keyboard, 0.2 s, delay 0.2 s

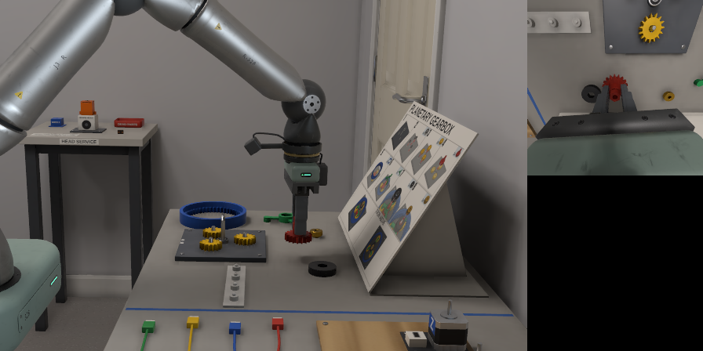R 72 356 1154, 0 100 0, -9 0 100, 20. Base. Camera 422, 0 22 97, 100 -2 0

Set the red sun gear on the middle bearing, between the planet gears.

> a43 r8 w19 e7 x20
